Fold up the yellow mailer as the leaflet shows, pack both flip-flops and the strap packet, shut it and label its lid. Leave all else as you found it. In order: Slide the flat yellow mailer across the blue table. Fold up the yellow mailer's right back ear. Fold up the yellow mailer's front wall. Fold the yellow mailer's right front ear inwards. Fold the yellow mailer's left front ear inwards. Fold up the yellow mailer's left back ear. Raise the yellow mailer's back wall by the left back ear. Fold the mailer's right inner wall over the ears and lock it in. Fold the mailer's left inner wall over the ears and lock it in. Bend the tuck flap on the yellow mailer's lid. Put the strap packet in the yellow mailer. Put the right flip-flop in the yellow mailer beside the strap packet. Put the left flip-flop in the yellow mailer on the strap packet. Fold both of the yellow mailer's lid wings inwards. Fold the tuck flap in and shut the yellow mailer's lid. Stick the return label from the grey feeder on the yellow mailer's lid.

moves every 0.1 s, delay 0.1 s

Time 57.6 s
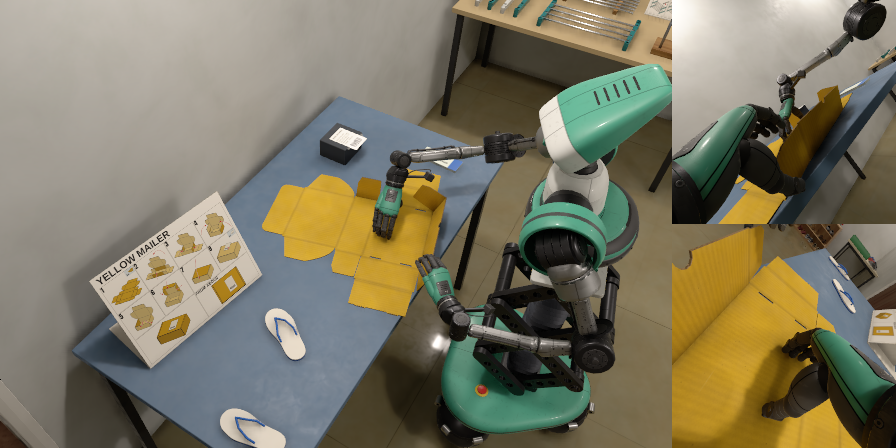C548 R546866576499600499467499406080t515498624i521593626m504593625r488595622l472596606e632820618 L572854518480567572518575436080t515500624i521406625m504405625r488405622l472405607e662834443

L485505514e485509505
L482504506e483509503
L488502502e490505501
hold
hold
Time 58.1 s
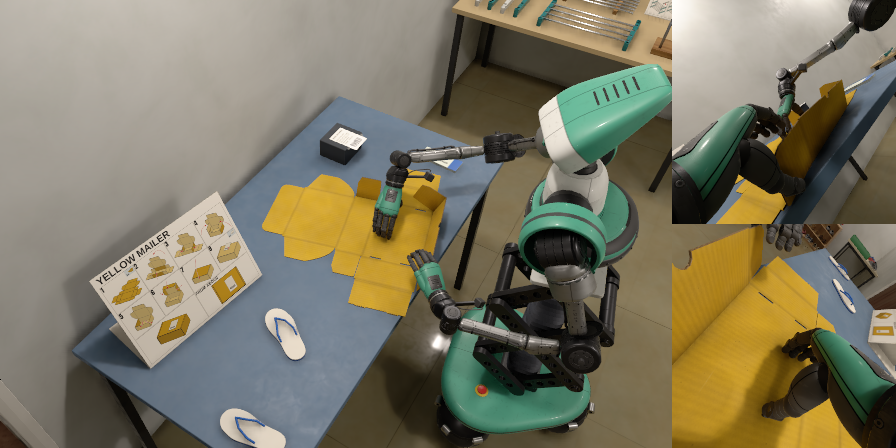C548 R546866576499600499467499406080t515498624i521593626m504593625r488595622l472596606e632820618 L567855522480567572518575436080t515500624i521406625m504405625r488405622l472405607e656837445

L499501501
L495501501
L486500502
L477498506500503500500
L469497512500510500500
L467495518499515500500
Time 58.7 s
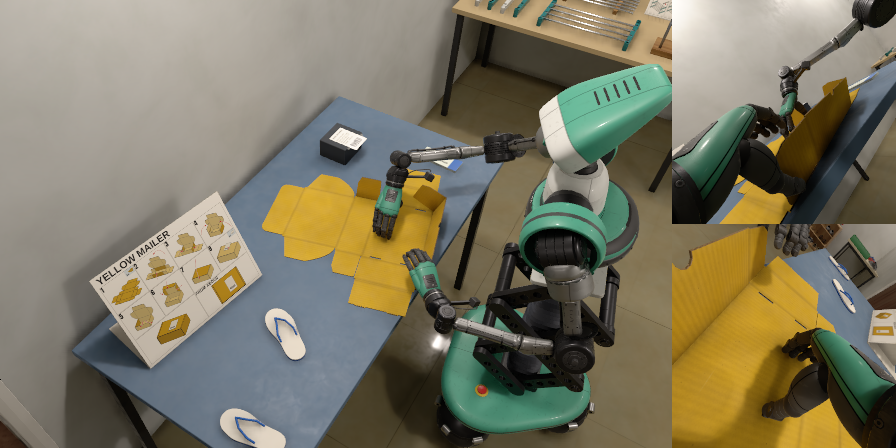C548 R546866576498600499467499406080t515498624i521593626m504593625r488595622l472596606e632820618 L559855524484566573514575435080t516501624i521406625m504405625r488405622l472405607e645840445

L470495524499517500500t499500500
L478496529500517500500
L486497534500516500500
L493498535500516500500
L500499532499517500500
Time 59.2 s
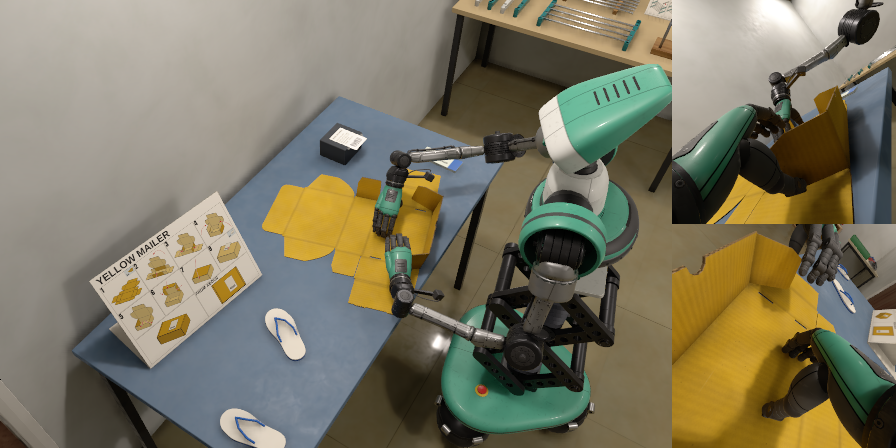C548 R546866576499600499467499406080t515498624i521593626m504593625r488595622l472596606e632820618 L550853537505567574496574433081t516501624i521406625m504405625r488405622l472405607e616842453

L505500527498518501500t498499501
L508501523498518501500
L512502521497516501500
L518503523496512501500t499498500
L523504523496508501500
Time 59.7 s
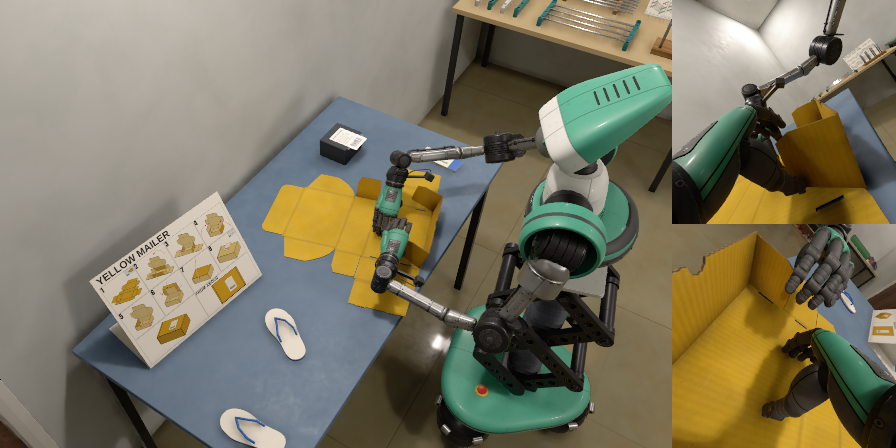C548 R546866576499600499467499406080t515498624i521593626m504593625r488595622l472596606e632820618 L556853551526571565473570434081t514502625i521406625m504405625r488405622l472405607e604840462

L528504520496506502500
L525504513496504502500t500498500
L513503506
L503501502
Lt501498500
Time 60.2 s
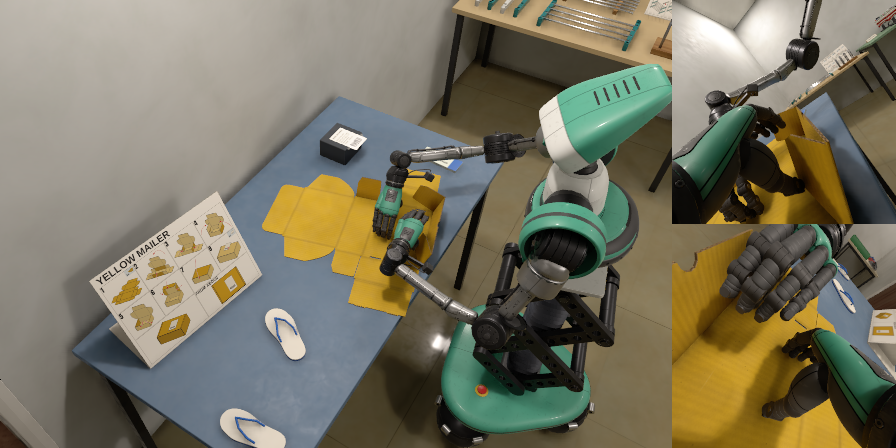C548 R546866576499600499467499406080t515498624i521593626m504593625r488595622l472596606e632820618 L566855557528575560467566432080t514501625i521406625m504405625r488405622l472405607e606841463

hold
hold
Lt502499500
L495495498501499499500t501495500i500507501m500505500r500505500l500502501
L489484493502498499500t501490500i500513501m500510500r500511500l501507502
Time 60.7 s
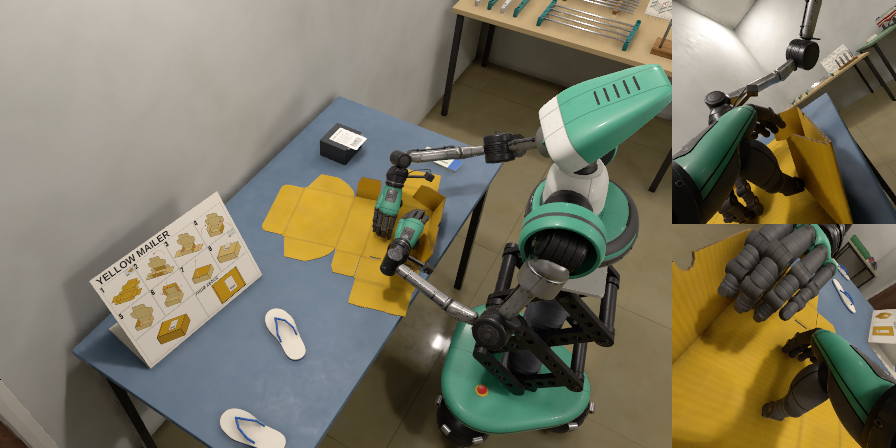C548 R546866576499600499467499406080t515498624i521593626m504593625r488595622l472596606e632820618 L566855557529575560468566433079t514499624i521406625m504406625r488405622l472405607e606841462

L484474488502498499500t501488500i500513500m500512500r500512500l501509502
L484468486502497499500t501489500i500510500m500512500r500512500l500511501
L486466486502497498500t500490500i500511500m500512500r500512500l500512500
L488468485502497498500t500490500i500505500m500505500r500505500l500510500
L483476483502495499500t500498500i500505500m500505500r500505500l500505500
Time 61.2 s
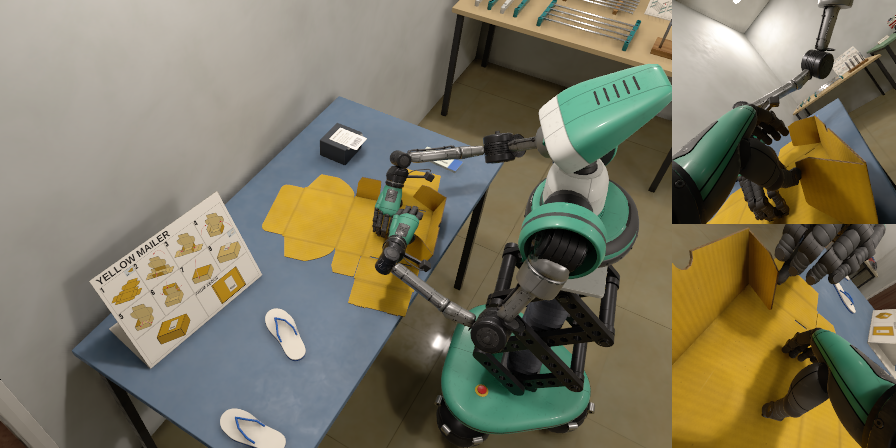C548 R546866576499600499467499406080t515498624i521593626m504593625r488595622l472596606e632820618 L560839550527572564472570434044t515484624i521425626m504424626r488424622l473421609e603839458

L471490478500490500500t500497500m500504500l500503500
L461501475499485500500t500499500m500501500
L456508474499483500500t501491499i500505499m500502499l500501500
L456511476499484500500t500499500i500501500m500501500
L455513478499485500500t499500500i500499500
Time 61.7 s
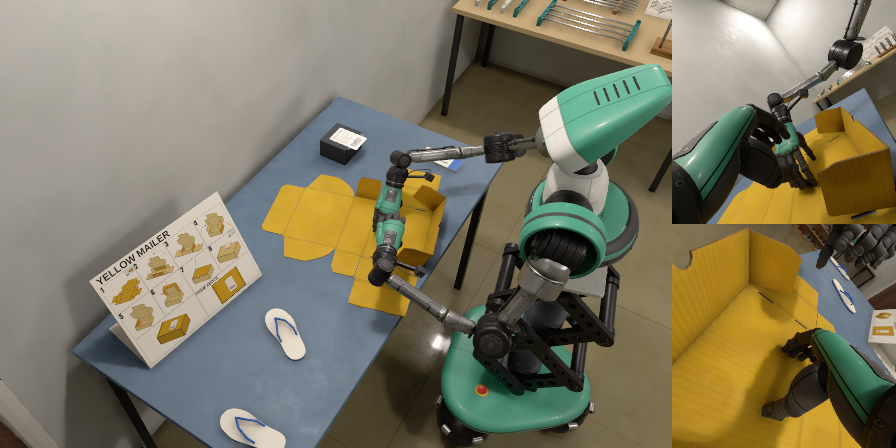C548 R546866576499600499467499406080t515498624i521593626m504593625r488595622l472596606e632820618 L542836538512572569488570429032t515476624i521430625m504428625r488427622l473426609e603837453

L456514480500485500500t500502500
L458517482500486500500
L461519485500487500500
L464522488501489500500
L469524492501491501500
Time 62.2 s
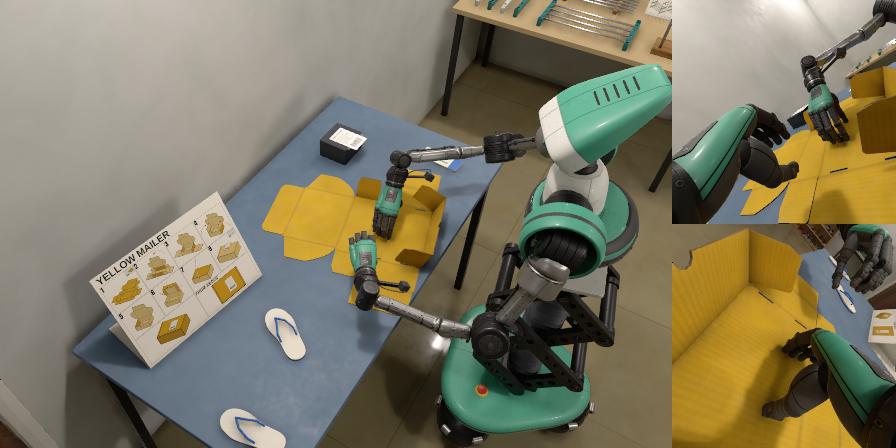C548 R546866576499600499467499406080t515498624i521593626m504593625r488595622l472596606e632820618 L520844527494571570506570429035t515478624i521428625m504428625r488427622l473426609e600836455

L475526498
L481527502499498500500
L486528503
L491523503
L496512502500499500500
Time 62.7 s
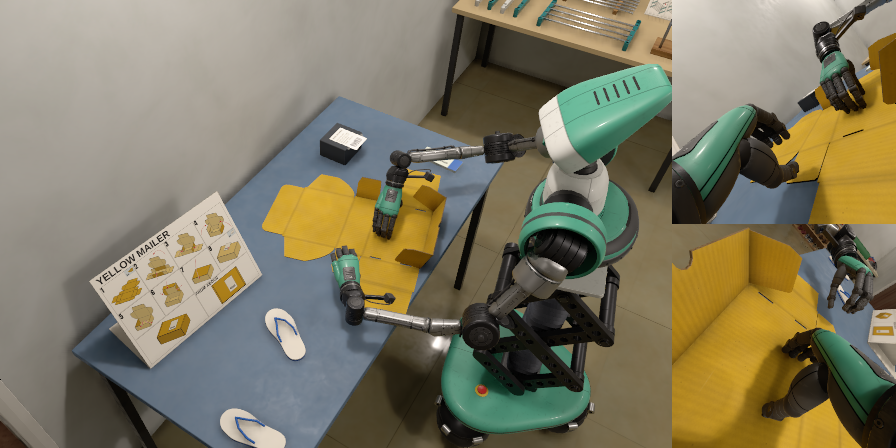C548 R546866576499600499467499406080t515498624i521593626m504593625r488595622l472596606e632820618 L509858526490571570510571430035t515478624i521428625m504428625r488427622l473426609e594834461

hold
L499501500
hold
L498505501
L499511501
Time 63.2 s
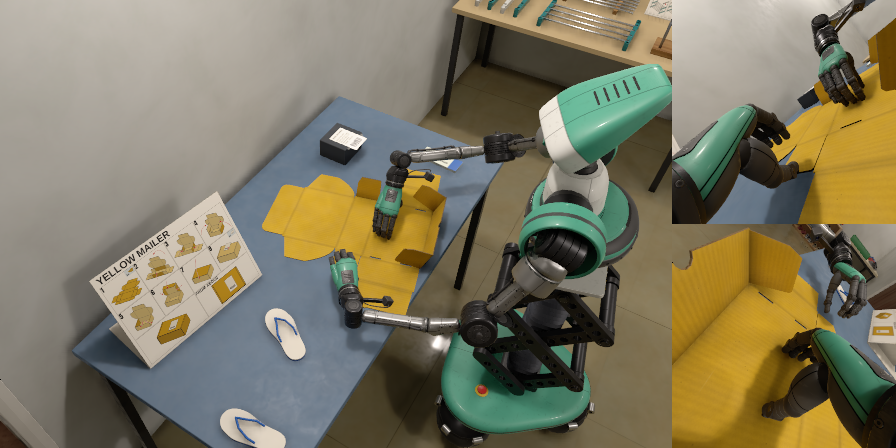C548 R546866576499600499467499406080t515498624i521593626m504593625r488595622l472596606e632820618 L509859526489571570510571430035t515478624i521428625m504428625r488427622l473426609e594834461

L500513502
L500508505
L500504507
L501503508
L501504508t500502501
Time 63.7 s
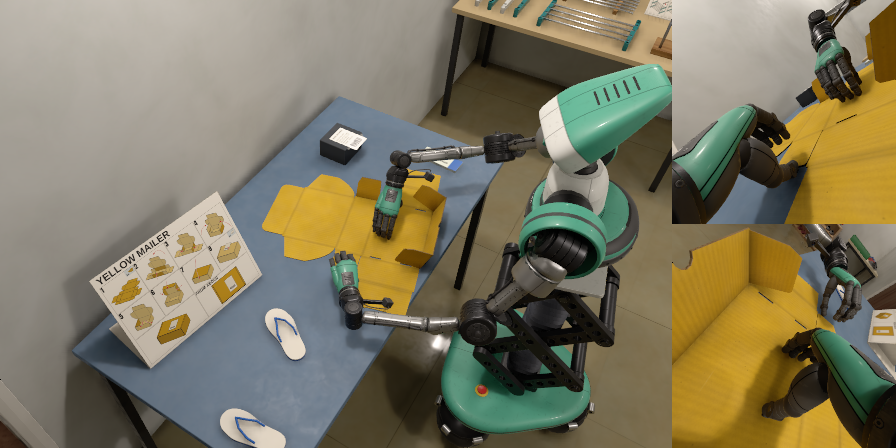C548 R546866576498600499467499406080t515498624i521593626m504593625r488595622l472596606e632820618 L509862528489571570510571430035t515478624i521428625m504428625r488427622l473426609e594835463

Lt500501501
L500502506
L500496506t501500501e500500497
L500490506
L500484506501501500500t503496500
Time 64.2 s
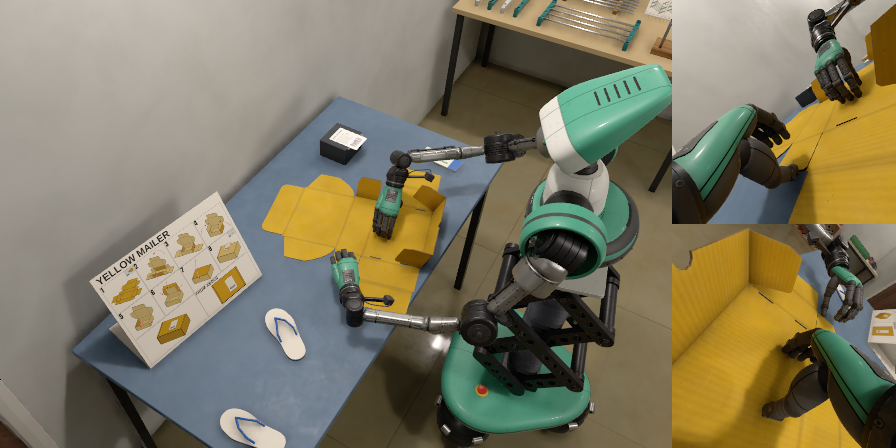C548 R546866576499600499467499406080t515498624i521593626m504593625r488595622l472596606e632820618 L510861529489571569510570429040t513483625i521428625m504428625r488427622l473426609e595835461

L501479508501502500500t504493499
L502476512t504491499
L504475518500503499500t505490499
L505477523501503499500t505488499
L507481528501503500500t506487498
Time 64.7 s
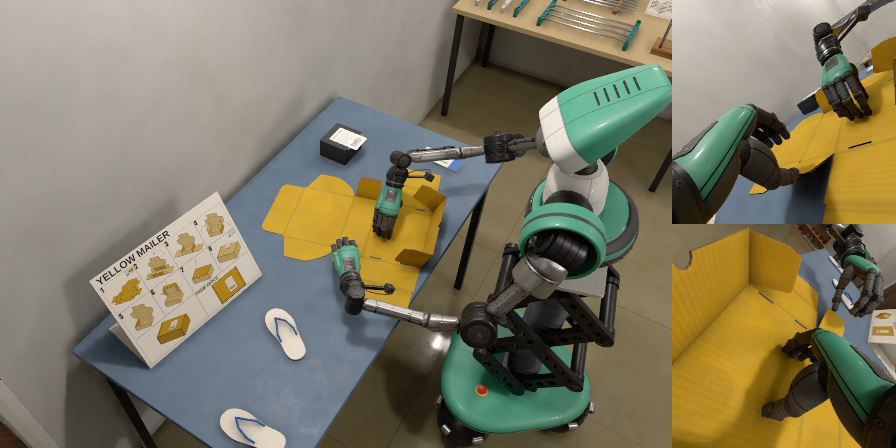C548 R546866576498600499467499406080t515498624i521593626m504592625r488595622l472596606e632820618 L512847534491572569507570429039t513482625i521428625m504428625r488427622l473426609e593834461

L508487532501503499500t506489499
L508492532501504499500t504495499
L508499532501504500500t503500500
L508506531t501503501
L508511530501502500500t500505501
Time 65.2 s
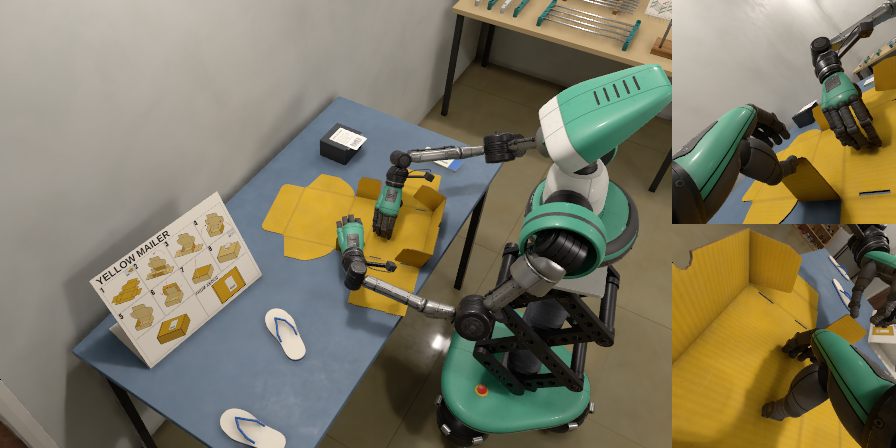C548 R546866576499600499467499406080t515498624i521594625m504593624r488595622l472596606e632820618 L516843549495571570503570429027t518471623i521428625m504428625r488427622l473426609e592834468

L507516528t499505501
L506518526t499505501
L506521524t499504501
L505522521t498504501e501501510
L503520515e499500505
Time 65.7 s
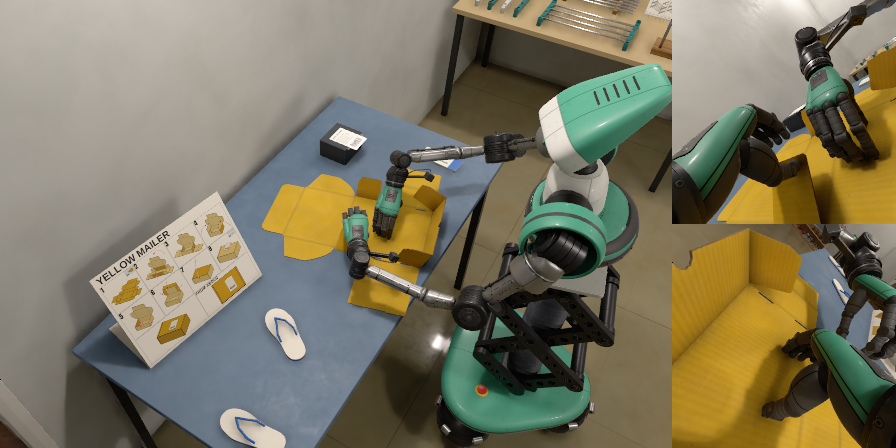C548 R546866576499600499467499406080t515498624i521594625m504593624r488595622l472596606e632820618 L520852562496571571502571429034t517477625i521428625m504428625r488427622l473426609e593835476

L501511508t498502500
hold
hold
Lt500500499
R502506504501499499500 L497496495t500494500i500505500m500505500r500505500l500505500
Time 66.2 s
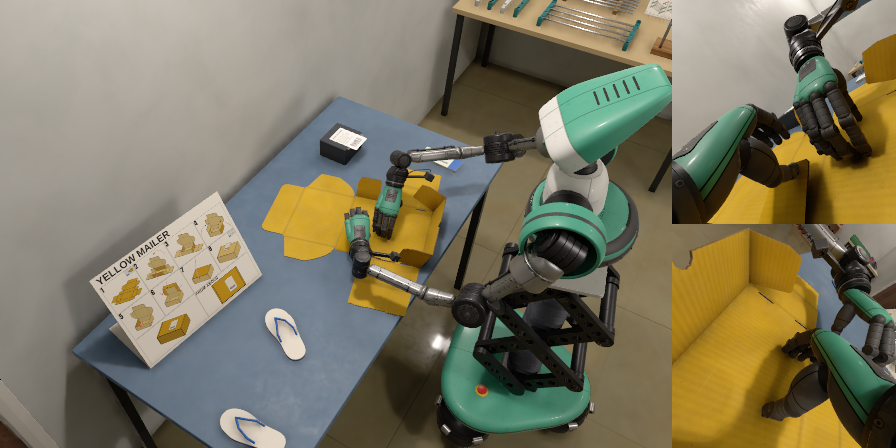C548 R546866576499600499467499406080t515498624i521593626m504593624r488595622l472596606e632820618 L521856565496571571502571429036t515479625i521428625m504428625r488427622l473426609e593835476

R505494510500497499500 L494486487
R511487508500496499500 L491480479498501500500r500505500l500504500
R520487495t500499500 L491482475495504500500t500496499i500503499m500502499r500502500
R527494483 L492487476492507501500t500499500i500501500m500501500
R529499479 L493493481488509501500
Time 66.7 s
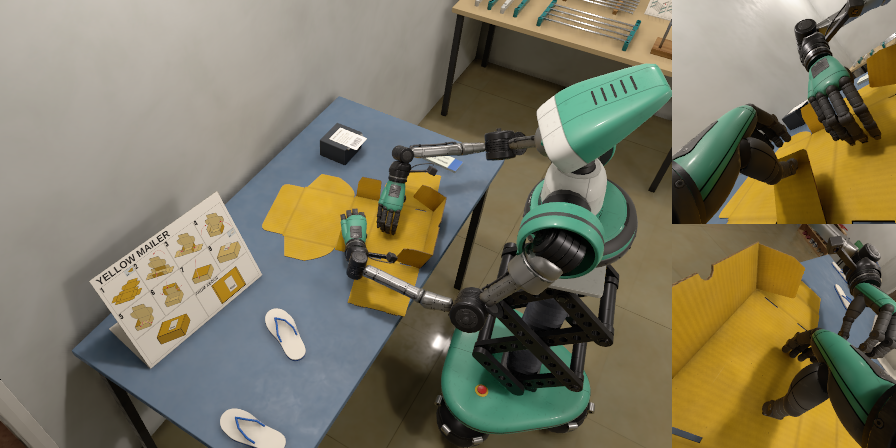C548 R552863576499600500471499404079t515499625i521594625m504594625r488595622l472596606e638821622 L517848556499574567500567426023t515472624i521434625m504434625r488433622l472431609e588832470

R527503480 L493497487485510501500
R524510483 L494499490483510501500
R518513487 L496500493483509501500
R509512494 L498500496483508500500
R502509498 L499501498482507499500
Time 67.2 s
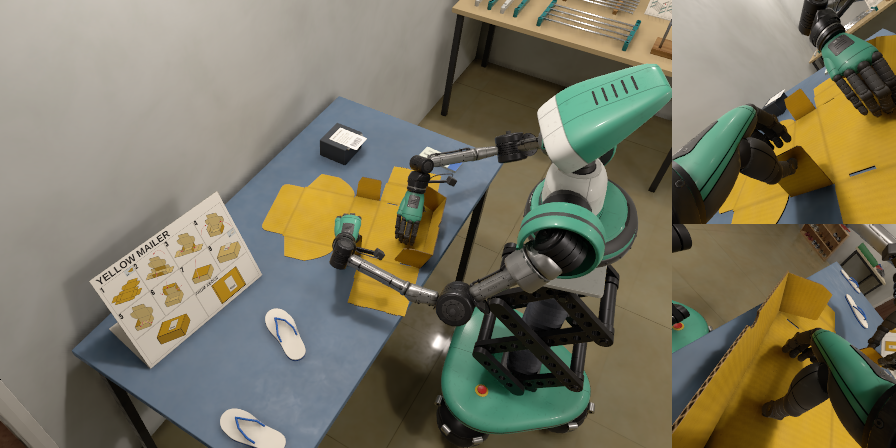C548 R564866568499600500471499404080t515499625i521594625m503594625r488595622l472596606e645825623 L515848549507590543485544411024t515473625i521434625m504434625r488433622l472431609e577821471

R501510501500499499500m501501500 L499502499482506499500
R501511501 L499503500482505499500
Rt499502500m501503501 L498503501482505498500
L498503502482505497500
Rm501504501 L498505502483504497500
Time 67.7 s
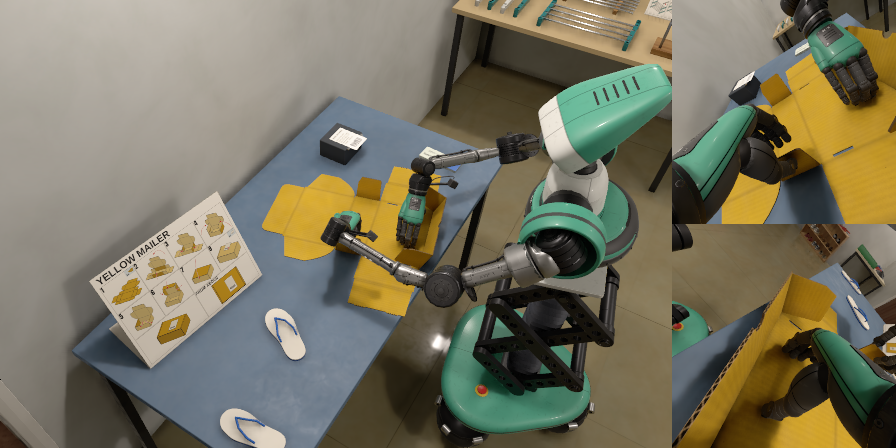C548 R564866567499600499471499404080t516498624i521594625m503592624r488595622l472596606e645825623 L515849547513598511477514404024t515473625i521434625m504434625r488433622l472431609e569810480

Rt499503500 L499505501486503498500
Rm501505502 L499503500
Rt498503500
R501511501m502505502
Rt498504501
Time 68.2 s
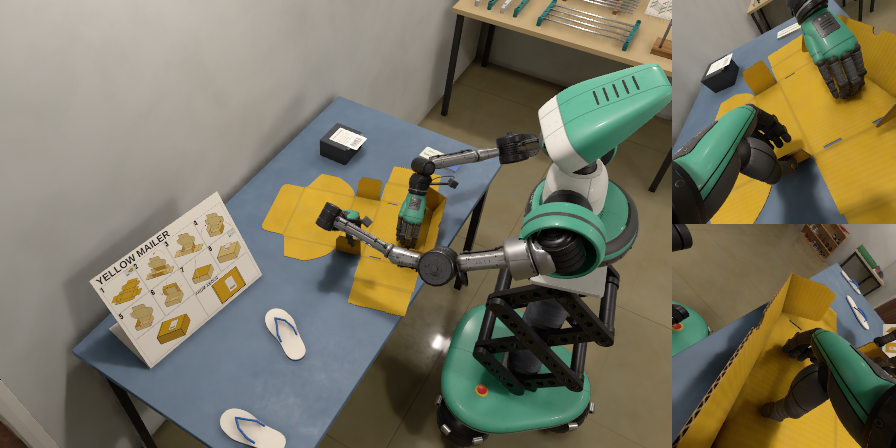C548 R564866567498600499471498404080t516498624i521594625m504593625r488595622l472596606e645825623 L515851547516599495474500403024t515473625i521434625m504434625r488433622l472431609e568805485

Rm502506502
Lt500497500i500502500m500503500r500502500l500502500
Rt497504500 Lt500494500i500505500m500505500r500505500l500505500
Rt497504500m501507501 Li500505500m500505500r500505500l500505500
Lt500494500i500505500m500506500r500505500l500505500
Lt500495500i500506500m500506500r500505500l500505500
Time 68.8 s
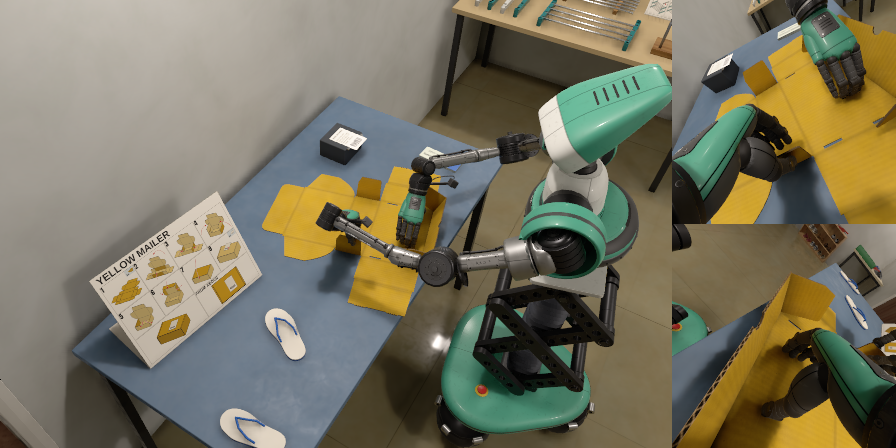C548 R564866568498600499471498404080t516499624i521594625m504593625r488595622l472596606e645825623 L515851547516599496474500403014t515468625i521439626m504439626r488438622l472436609e568805485

Rt496505500m501507501 Lt500494500i500506500m500506500r500505500l500505500
Lt500494500i500506500m500506500r500505500l500505500
Rm501508501 Lt500494500i500506500m500506500r500505500l500505500
Lt500495498i500503499m500502499r500507500l500507500
Rt496505501m500508501 Lt502484493i499507496m500504497r500506500l500506500
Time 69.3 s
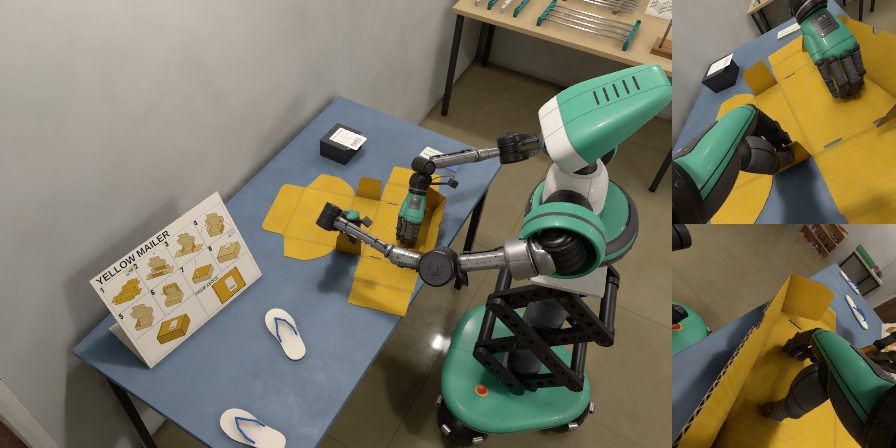C548 R564866568498600499471498404080t516499624i521594625m504594625r488595622l472596606e645825623 L515851547516599496474500403000t515462625i521447626m504447626r487447622l472445609e568805485

Lt503473487i499512494m500506496r500504498
Rt495505501 Lt504469484i499514493m501508495r501506497l501502500
R501512500 L499500500500500501500t504470485m501508496l501502499
Rm501508501 L503499499502500507500r501505498l501503499
L508498497504499513500
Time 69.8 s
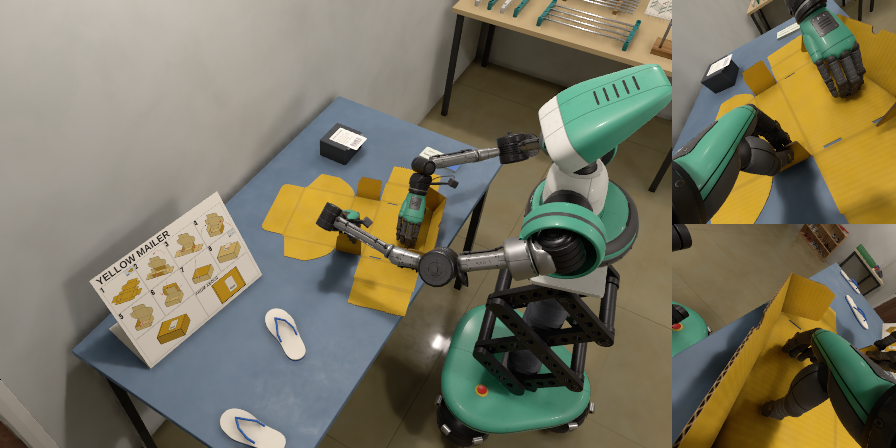C548 R564866568499600499471499404080t515499625i521594625m504594625r488595622l472596606e645825623 L515851547514599496473500404000t515460624i521448625m504447625r487448622l472448609e569808482

L512498495505499517500
Rt495504500 L514498495506500518500
Rm501509501 L514499496506500518500e516518461
L513500497506500518500
L514501497506500518500i499513494r501506497l502503499
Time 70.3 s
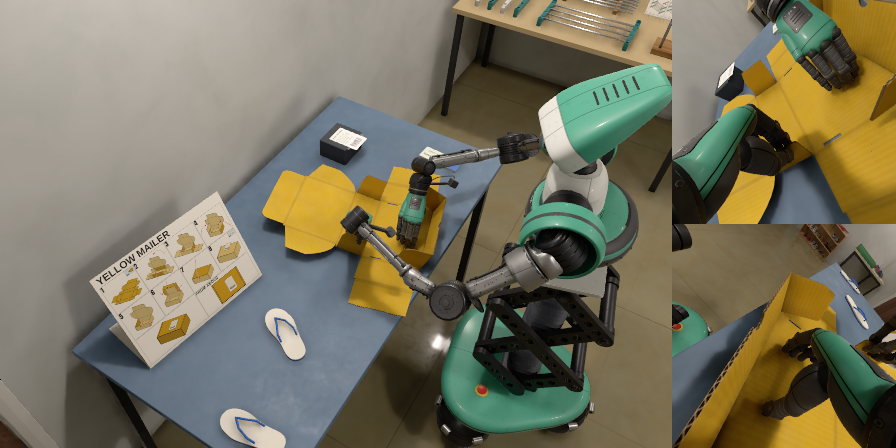C548 R564866568499600499471499404080t515500625i521594625m504594625r488595622l472596606e645825623 L521850545482598504473499404000t515460624i521448625m504447625r487447622l471448610e577819462

Rm500508501 L514502496506500518500
L514503496506500518500
L513504497506499518500
L512505498506499517500
Rt496503500 L513506499506499516500
